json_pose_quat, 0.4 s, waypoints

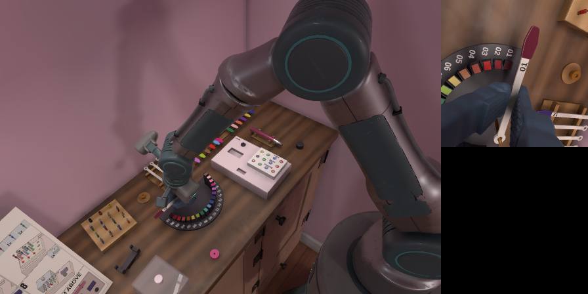R 552 180 64, 28 2 -96, 96 2 28, 7. Camera 112 413 768, 49 -48 -73, -74 -67 -6
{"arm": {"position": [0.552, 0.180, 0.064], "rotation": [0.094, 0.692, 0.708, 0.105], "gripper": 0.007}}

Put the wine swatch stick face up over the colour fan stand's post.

{"arm": {"position": [0.551, 0.180, 0.050], "gripper": 0.005}}
